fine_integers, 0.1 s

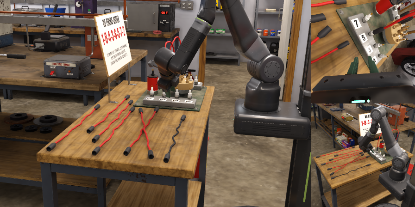R 461 4 99, -1 -61 -80, -37 -74 56, 28. Base. Camera 190 1677 576, 19 -93 -30, -98 -20 2
46123,428,9916,24523,-4738,1525,2839,0,0,0

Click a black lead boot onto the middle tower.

44864,2272,9578,25131,-735,-330,2839,-17,13,1
